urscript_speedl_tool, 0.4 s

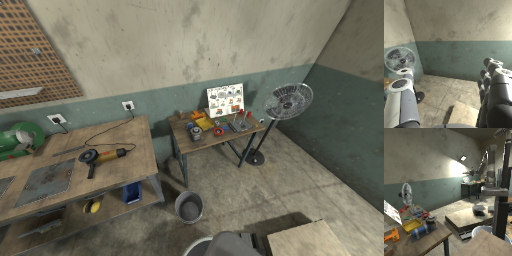R 706 390 -12, 80 7 59, 58 10 -81, 152, tips 0 -92 176, 30 90 178, 0 90 178, -30 90 178. Base. Head 39 43. Camera 874, 0 69 72, 100 0 0

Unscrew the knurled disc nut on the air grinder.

speedl(in_tool([0.000, 0.000, 0.000, 0.00, 0.00, 0.00]), a=5)
rq_move(0)
set_thumb([0.000, 0.000, 0.000])
set_index([0.000, 0.000, 0.000])
set_middle([0.000, 0.000, 0.000])
set_ring([0.000, 0.000, 0.000])
set_base([-0.132, 0.000, 0.003])
set_head([0.00, 0.00])
